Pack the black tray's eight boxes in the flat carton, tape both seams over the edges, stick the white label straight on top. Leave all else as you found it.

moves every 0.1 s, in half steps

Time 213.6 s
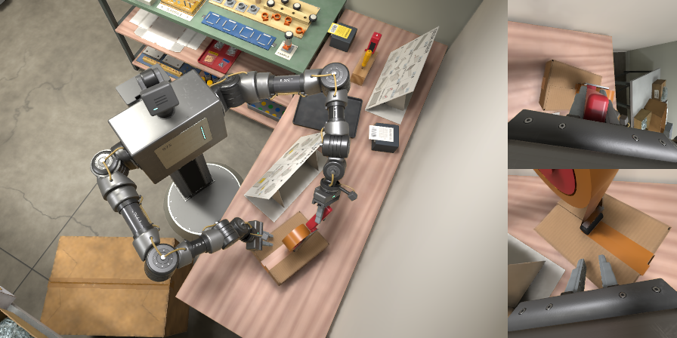C567 R514858319563578497496500400025e425777286 L557810328484574435434443451022e568747435

R496508494 L560520546496500503500
R499510497 L564520548498498504500
R501510498 L563522550498498504500
R503510499 L563522550498498504500
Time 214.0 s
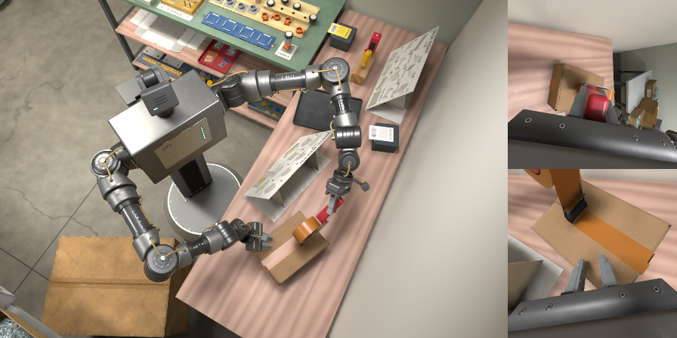C567 R513860318562578497495500400025e424778286 L569813337479570431439436454022e570753445

R503510499 L563522550497500501500
R503510499 L562522547499500502500e500512529
R501510498 L562522547499500502500e499508526
R501510498 L562522547499498502500
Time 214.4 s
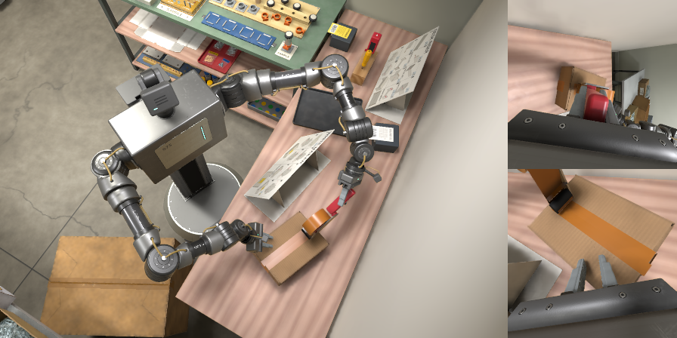C567 R513862318563578497495500400025e424780286 L581815346475565428442430457022e570757452

R501510498 L562520547500498500500
R501508498 L560522546499498502500
R501508498 L554524541496500503500
L545528532495500506500
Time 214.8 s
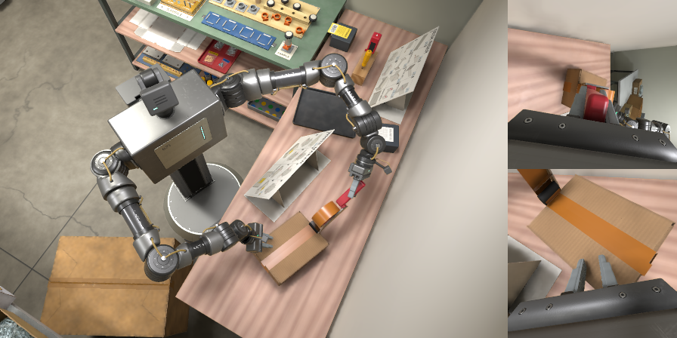C567 R513862318563578497495500400024e424780286 L591818354472560425446425460022e570761457

L535530523496500505500
L525530516494500508500
L520526514490498511500
L519526516490498513500
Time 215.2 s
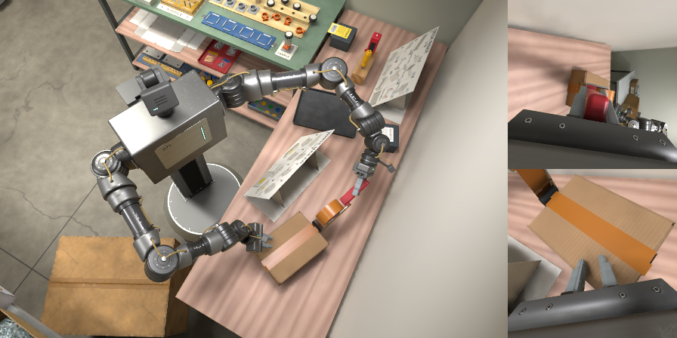C567 R513862318563578497496500400024e424780286 L596823357470558424449423462022e570765457

L515524511490500513500
L508522506491500514500
L497520496493500510500
L492522494494500508500
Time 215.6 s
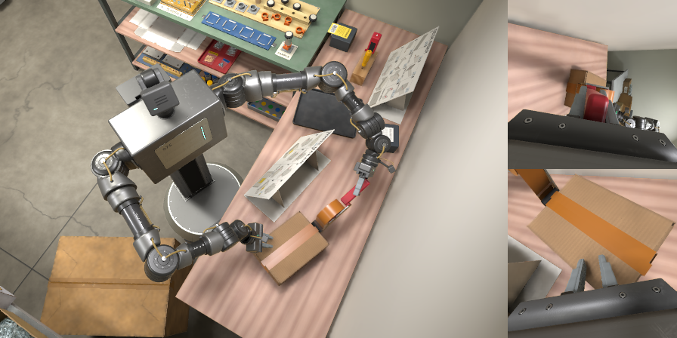C567 R513862318563578497496500400024e424780286 L597829358467552421455418465022e571771457

L494528495495500506500
L492530494
L484518486500500500500
L472498476506502492500
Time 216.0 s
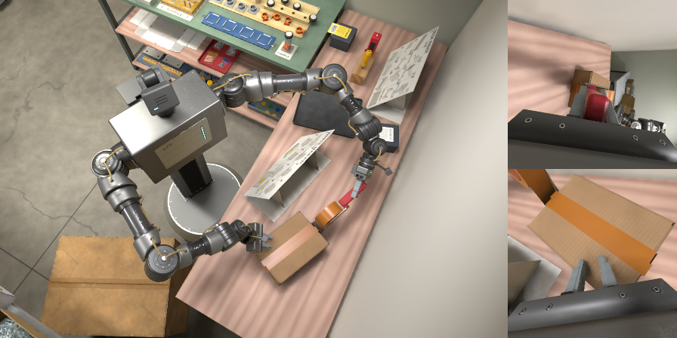C567 R513862318563578497496500400024e424780286 L597834358468553422454419464022e571773456

L457472464512502484500
L449458458517502479500
L444450456518502475500e497438483
L447452457517502477500
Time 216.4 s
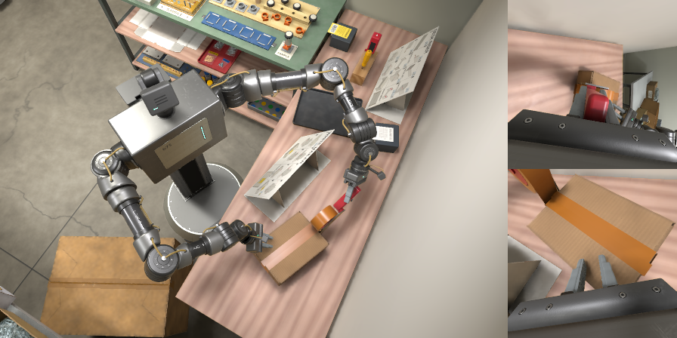C567 R513862318563578497496500400025e424780286 L588827351481570432438437453022e570763454

L462466469510502487500
L479482483
hold
hold
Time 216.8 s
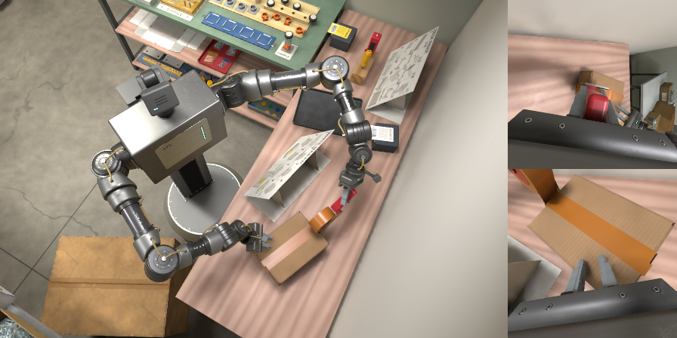C567 R513862318563578497496500400025e424780286 L585824349486575435434444450022e570757451

hold
R501486498 L512486508
R501460498 L527474522494502508500
R498428499502502501500 L533450533496498505500
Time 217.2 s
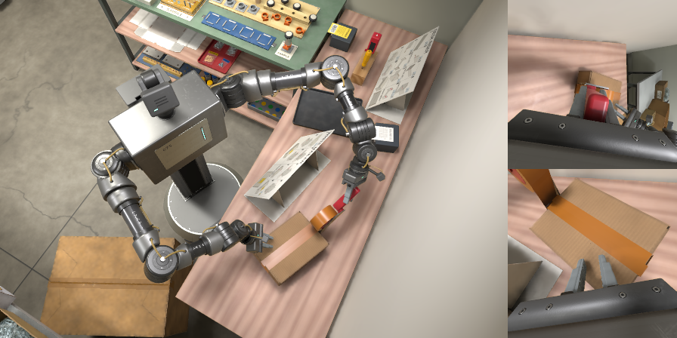C567 R514858317563578497495500400025e424778286 L588822350482573434436441452022e570757452

R494410499501504503500 L522430537500492496500
R488396497500506504500e497412501 L494406526501490494500
R482388491499508506500e496404505 L467396513502486496500
R478382490502510505500e489400506 L441400494502484505500
